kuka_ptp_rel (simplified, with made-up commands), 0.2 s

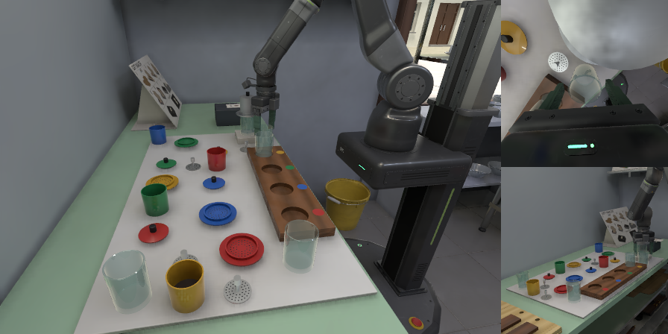R joints 19 39 106 0 35 25, 414 -194 78, 0 0 -100, -71 -71 0, 80. Torso joints 481. Base. Camera 620 716 409, -15 -87 -46, -99 16 1

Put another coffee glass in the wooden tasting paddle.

PTP_REL {A1 0.08, A2 0.78, A3 0.00, A4 0.00, A5 -0.78, A6 -0.09}
